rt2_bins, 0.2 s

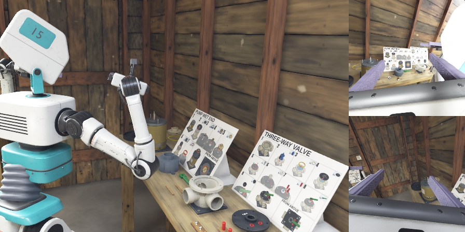R 250 -336 463, 82 56 -7, 51 -79 -33, 128. L 270 106 471, 29 -95 -7, -88 -30 37, 128. Base. Camera -865 -1058 656, 88 40 -25, 42 -91 2

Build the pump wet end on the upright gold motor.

0 128 128 128 128 128 128 0 128 127 128 128 128 128 0 131 128 112
